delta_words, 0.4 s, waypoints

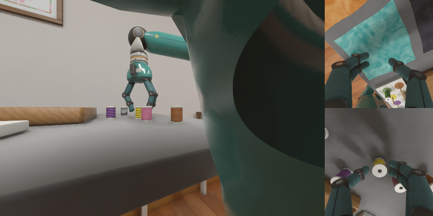R -78 -2 371, 1 100 0, 95 -1 -31, 44, tips 0 -31 145, 12 30 147, -12 30 147. L -651 -83 -56, 0 100 1, 14 -1 99, 43, tips 0 31 145, 12 -30 146, -12 -30 147. Base. Head -43 0. Camera 38, 0 0 100, 100 0 0

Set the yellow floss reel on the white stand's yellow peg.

R down 4 tipaway 0 close 7t500504500i500496500m500496500 L open 1t500500500i500500500m500500500
